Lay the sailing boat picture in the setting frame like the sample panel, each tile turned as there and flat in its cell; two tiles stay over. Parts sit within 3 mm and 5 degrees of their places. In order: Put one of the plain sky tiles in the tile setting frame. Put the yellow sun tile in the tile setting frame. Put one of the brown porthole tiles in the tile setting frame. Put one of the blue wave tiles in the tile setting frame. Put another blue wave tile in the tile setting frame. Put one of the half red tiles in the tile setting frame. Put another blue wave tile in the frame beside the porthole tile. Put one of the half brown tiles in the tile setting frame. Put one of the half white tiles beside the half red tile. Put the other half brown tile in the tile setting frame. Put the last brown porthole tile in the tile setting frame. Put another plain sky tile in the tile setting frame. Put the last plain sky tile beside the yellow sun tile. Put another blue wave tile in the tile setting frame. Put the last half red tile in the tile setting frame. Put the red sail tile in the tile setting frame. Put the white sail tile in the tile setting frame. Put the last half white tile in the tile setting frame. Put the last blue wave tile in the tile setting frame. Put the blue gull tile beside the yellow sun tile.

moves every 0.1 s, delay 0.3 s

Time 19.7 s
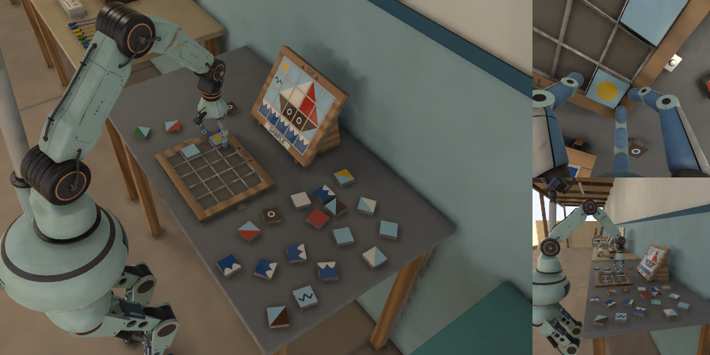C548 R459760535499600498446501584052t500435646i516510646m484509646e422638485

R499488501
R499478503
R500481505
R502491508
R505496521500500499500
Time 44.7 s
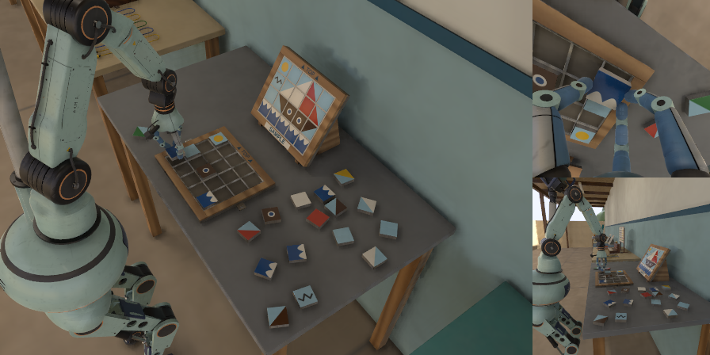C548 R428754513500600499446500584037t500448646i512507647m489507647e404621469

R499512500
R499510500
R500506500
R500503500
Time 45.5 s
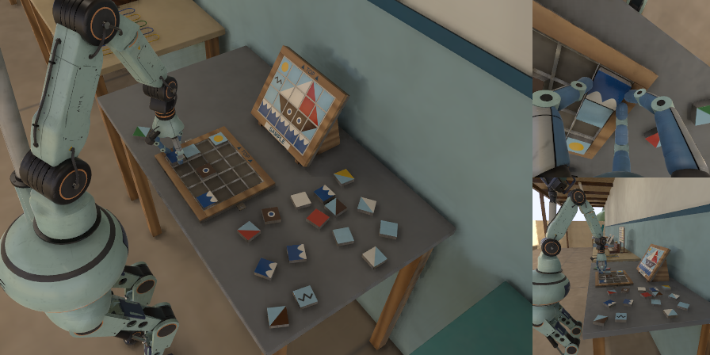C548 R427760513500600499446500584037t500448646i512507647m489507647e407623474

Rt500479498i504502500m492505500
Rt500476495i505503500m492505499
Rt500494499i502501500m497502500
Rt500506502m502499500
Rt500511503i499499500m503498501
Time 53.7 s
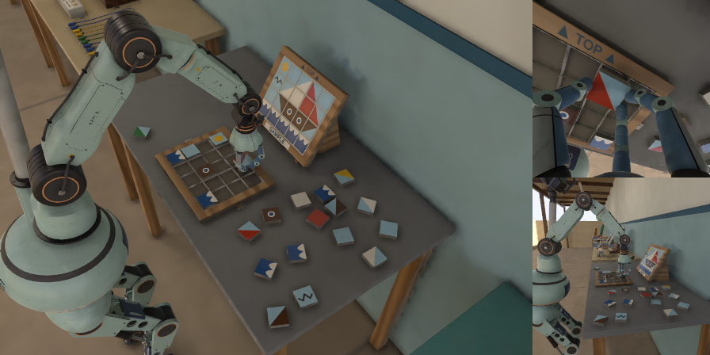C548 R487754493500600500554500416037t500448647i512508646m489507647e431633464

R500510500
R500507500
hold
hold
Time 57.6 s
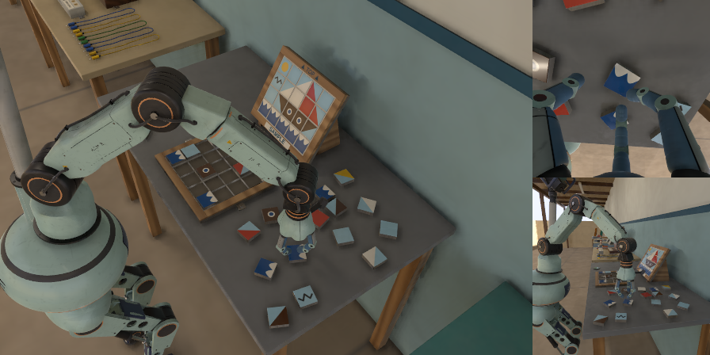C548 R521755417499600501514501401050t500436646i515509646m485509647e450646430

hold
R500504501500500499500
R501508501
R501511501500499499500
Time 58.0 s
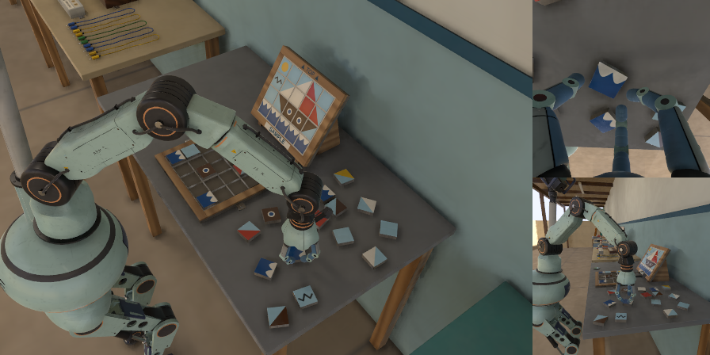C548 R523757414499600500512500401050t500436646i515509646m485509647e452648428

R500512501
R500510501
R500507500
hold
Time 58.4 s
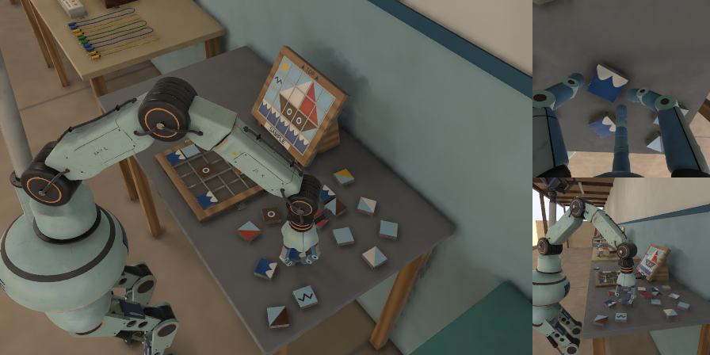C548 R523760414500600500512500401050t500436646i515509646m485509647e453649429

R500501500
hold
hold
Rt500512500i497498500m503498500
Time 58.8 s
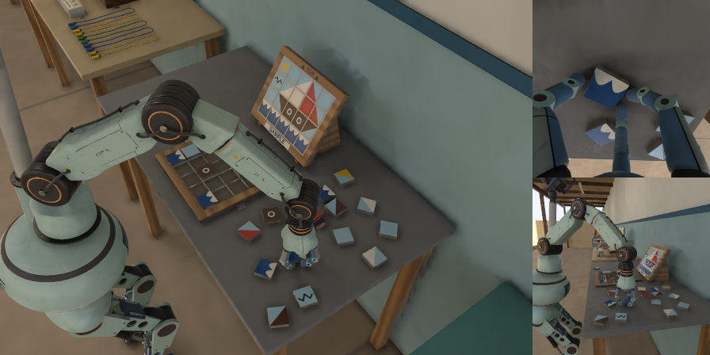C548 R523764414500600500513500401050t500436646i515509646m485509647e454651428

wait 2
Rt500504501i498499500
Rt500505501i497498500m502498500
Rt500507501
Rt500508501i496497500m503497499
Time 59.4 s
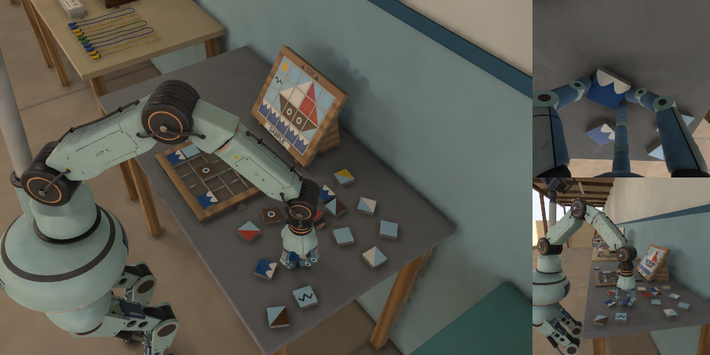C548 R523764414500600500513500401039t500446647i512508647m487508647e454651428

Rt500508500i497496499m504496498
Ri497495497m504495497
Rt500508498
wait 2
R500491500
R499481501
R497478503
R492480507500499500500
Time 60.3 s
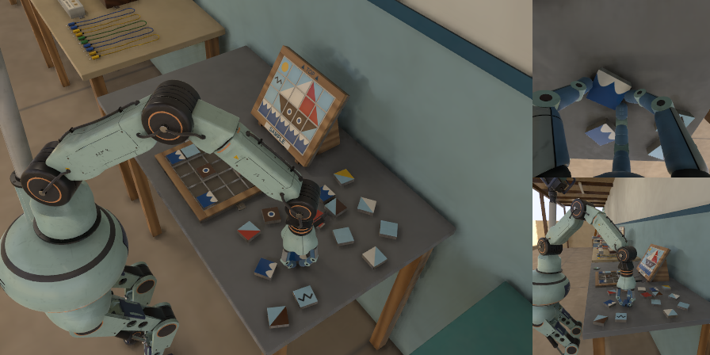C548 R523763414500600500513500401037t500447646i511507647m489507647e454651428

R482484516500497500500
R471487526500495500500
R462492533500494501500
R458496537500493501500
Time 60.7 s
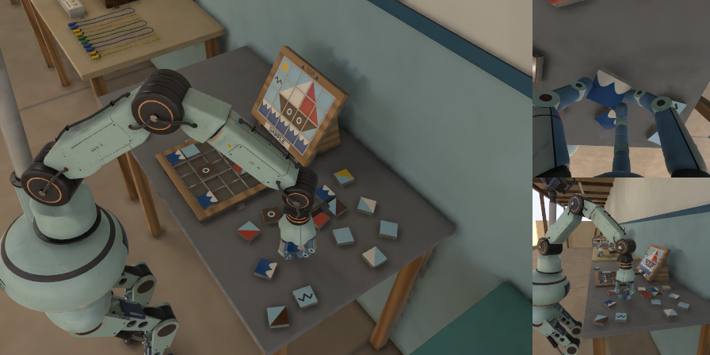C548 R521754417501600500514500401037t500448646i511507647m489507647e450645430

R456498539501492501500
R456499539501492501500
R456500538500493501500
R456500538500493501500
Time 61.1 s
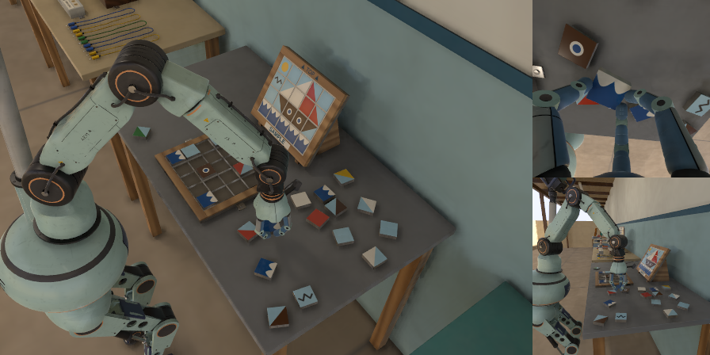C548 R503752432501600500524500403037t500448646i511507647m489507647e439634437

R456499539501492501500
R456499539501493501500
R455499539501493501500
R457500538501493501500
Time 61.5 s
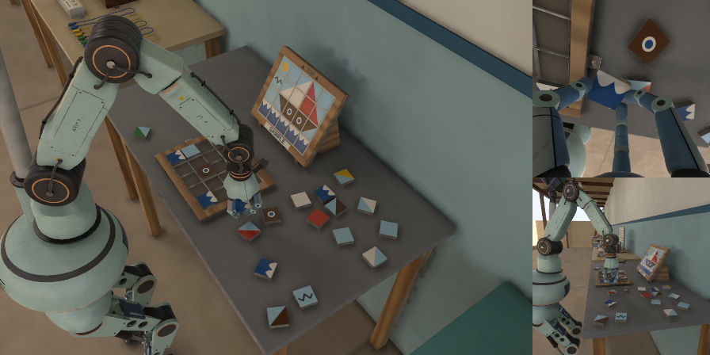C548 R484752449500600500535500406037t500448646i511507647m489507647e428625445

R457501538501492501500
R457501538501492501500
R461502535501494501500
R468503529501495501500
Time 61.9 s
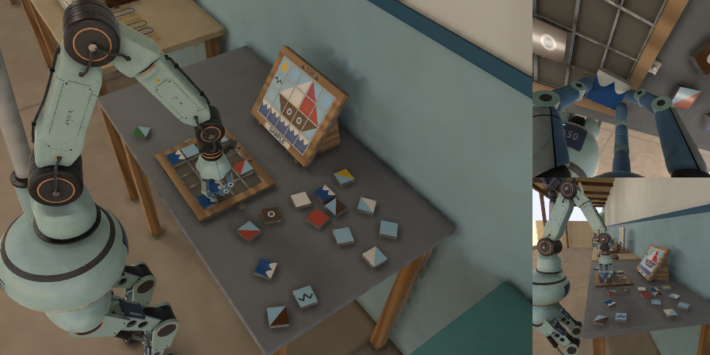C548 R464752466500600500545500411037t500448646i511507647m489507647e416620450

R479503520501496501500
R490503510
R497502504
hold
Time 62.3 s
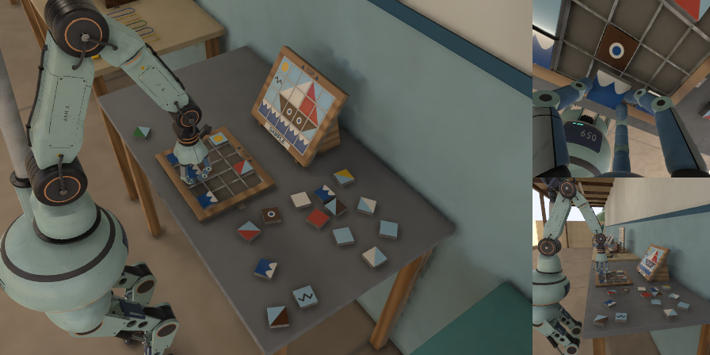C548 R448753480500600500553500415037t500448646i511507647m489507647e409617454

hold
hold
R501504499
R501509499499500500500
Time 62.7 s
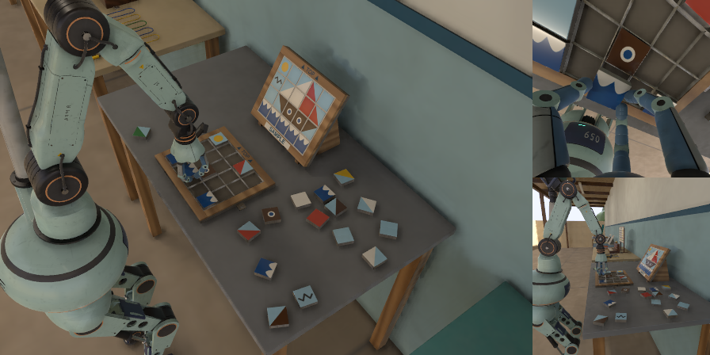C548 R447754481499600501554501416037t500448646i511507647m489507647e408617455

R501512500
R500513500
R500511500
R500508500
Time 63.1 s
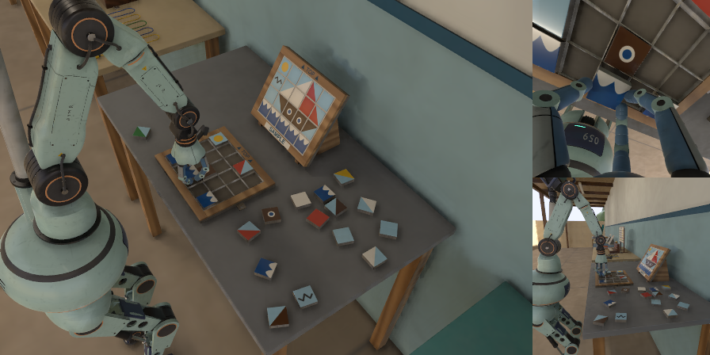C548 R447756481499600500554500416037t500448646i511507647m489507647e410618457

R500504500
hold
Rt500500501i501499500m499499500
hold
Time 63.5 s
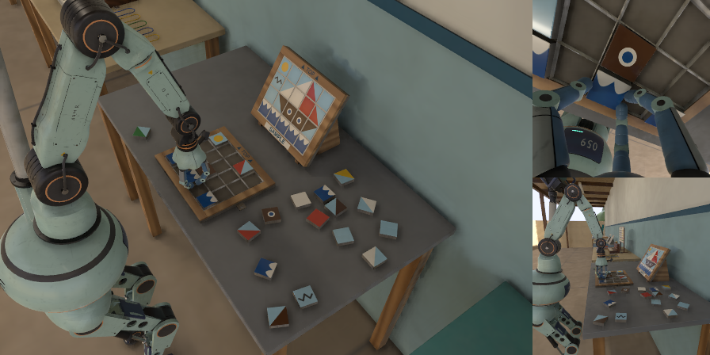C548 R447761481499600500554500416037t500447646i511507647m489507646e414621459

Rt500490501i505501500m495502500
Rt500484499i507503499m492503500
Rt500482498i508504499m491505500
Rt500496499i502502500m497502500
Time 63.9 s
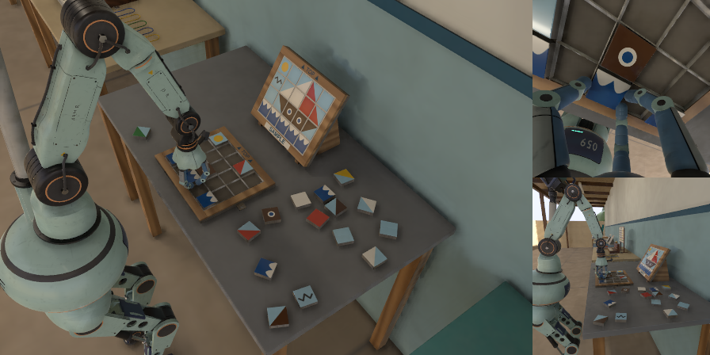C548 R447761481499600500554500416039t500445647i512507647m489507646e414621459

Rt500504500i498500501m502499500
Rt500507501
Ri497498500m503498500
hold
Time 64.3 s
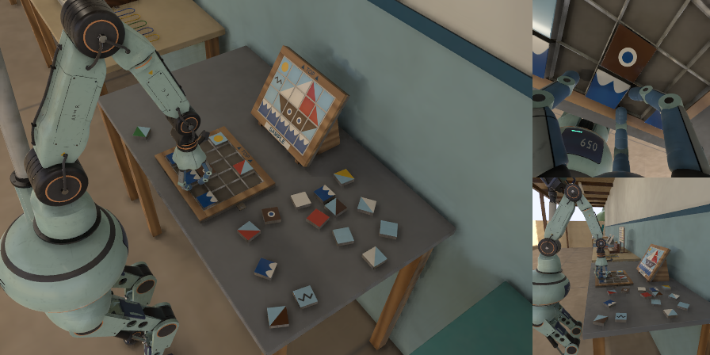C548 R447761481499600500554500416059t500431646i518510646m481511646e414621459

Rt500501500i499499500
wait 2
R501488499
R501477498
R500480499
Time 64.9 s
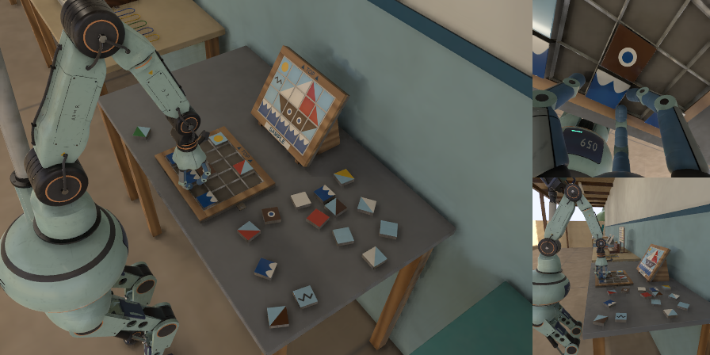C548 R447761481499600500554500416050t500437647i515509647m485509646e414621459

R499485501
R500481502
R500475501
R500479500
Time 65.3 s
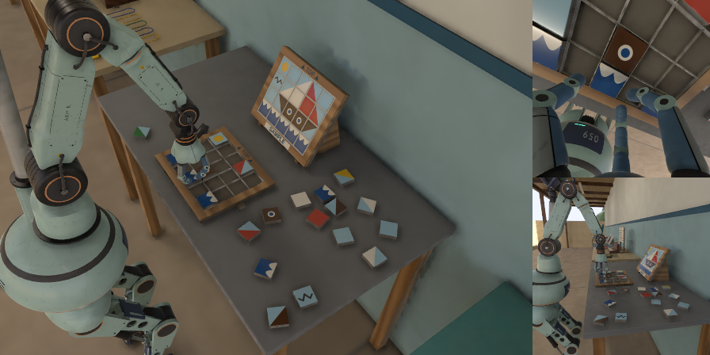C548 R447753481500600500554500416049t500437647i515509647m485509646e409618456

R500488500
R500495501
hold
R500500500
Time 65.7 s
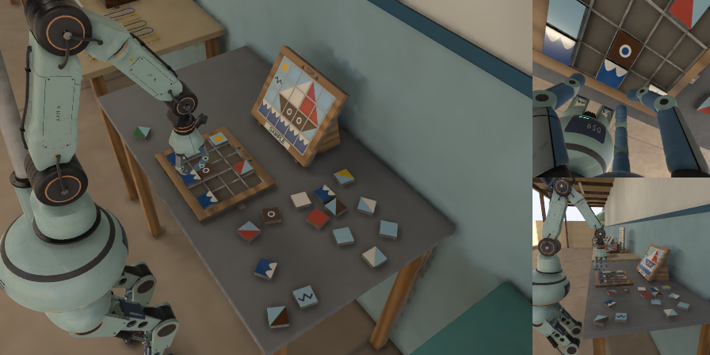C548 R447744481500600500554500416049t500437647i515509647m485509646e402614451

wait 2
B500498502
B500494505
B501488509
B502484512
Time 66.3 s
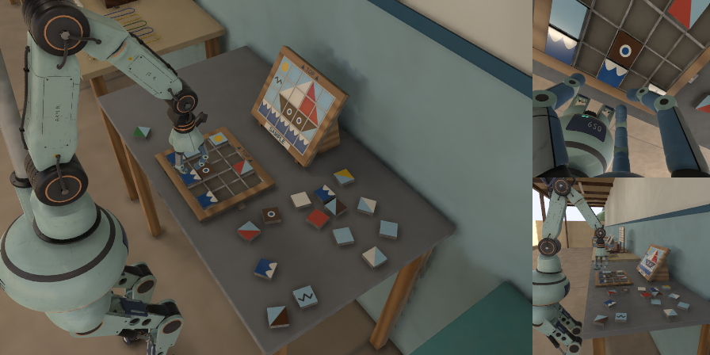C548 R447743481499600500554500416049t500437647i515509647m485509646e401614451

B502480515
B502476518
B503473521
B503470523
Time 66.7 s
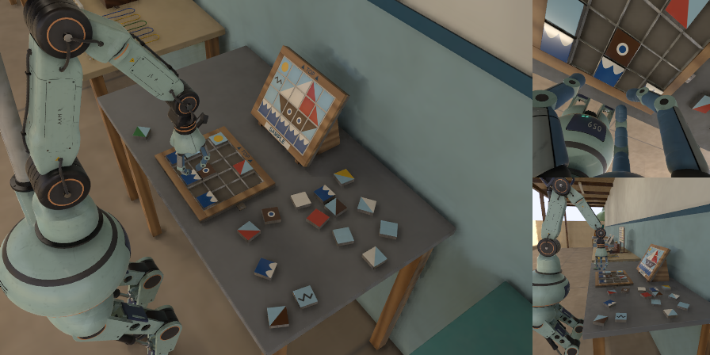C548 R448743479499600500556500417049t500437647i515509647m485509646e404614447

B504468525
B504466527
B504465528
B504463529
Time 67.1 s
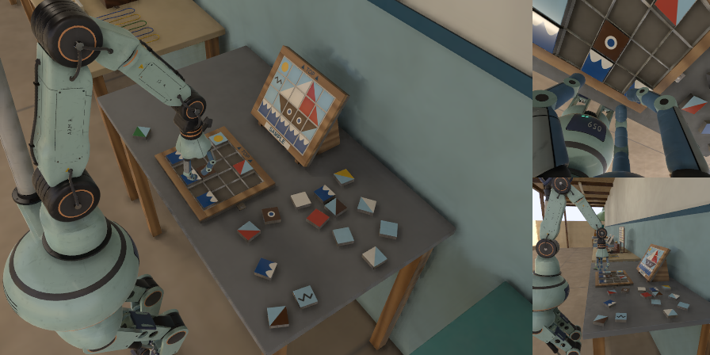C548 R453743474500600500561500421049t500437647i515509647m485509646e410614440

B504463528
B504464528
B504465528
B504466527
